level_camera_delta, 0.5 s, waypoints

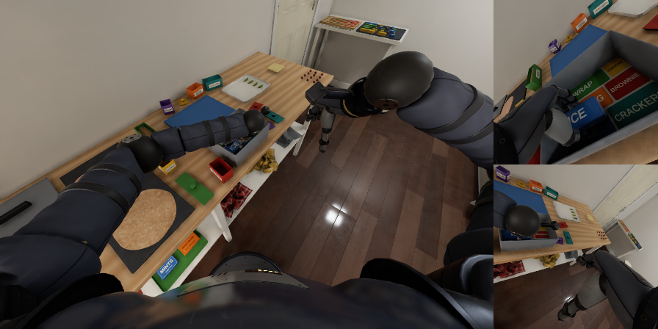R 191 320 333, 0 100 0, -5 0 100, 96, tips 15 -12 123, 21 106 124, 4 106 125, -13 107 122, -28 104 102. L -54 531 465, 0 100 -1, 79 -1 -61, 43, tips 14 -18 124, 23 -76 125, 6 -76 125, -10 -43 56, -22 -42 51. Base. Camera 570, 0 82 57, 100 0 0

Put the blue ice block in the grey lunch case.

R500500500 L499504500500500500487t500499500i500500501m500500501r500500500l500500500 B500500500
